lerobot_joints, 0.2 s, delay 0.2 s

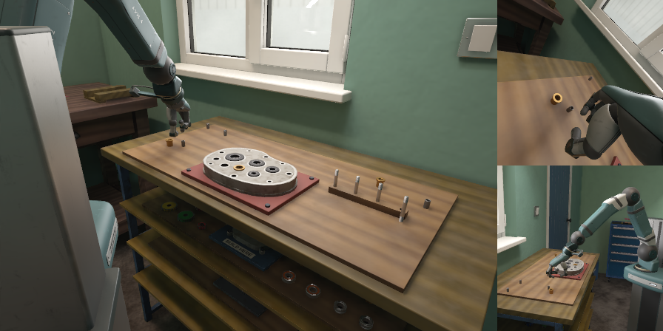R joints 29 20 116 10 0, 534 -242 65, -3 2 -100, 88 -48 -3, 17, tips 17 25 106, 17 69 107, 6 44 74. Torso joints 552. Base. Camera -421 -224 385, 88 -22 -41, -24 -97 1
{"j1.pos": 28.7, "j2.pos": 19.7, "j3.pos": 115.6, "j4.pos": 9.7, "j5.pos": -0.1, "grip.pos": 17, "thumb_x.pos": 16.9, "thumb_y.pos": 24.7, "thumb_z.pos": 106.2, "index_x.pos": 17.3, "index_y.pos": 68.9, "index_z.pos": 107.4, "middle_x.pos": 6.5, "middle_y.pos": 43.8, "middle_z.pos": 74.4, "t1.pos": 552.1, "forward.pos": 0.0, "left.pos": 0.0, "turn_left.pos": 0.0}

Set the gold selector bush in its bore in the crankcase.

{"j1.pos": 23.8, "j2.pos": 26.4, "j3.pos": 109.3, "j4.pos": 7.2, "j5.pos": 0.4, "grip.pos": 17, "thumb_x.pos": 17.0, "thumb_y.pos": 24.4, "thumb_z.pos": 106.3, "index_x.pos": 17.2, "index_y.pos": 69.1, "index_z.pos": 107.5, "middle_x.pos": 6.5, "middle_y.pos": 43.8, "middle_z.pos": 74.5, "t1.pos": 552.1, "forward.pos": 0.0, "left.pos": 0.0, "turn_left.pos": 0.0}
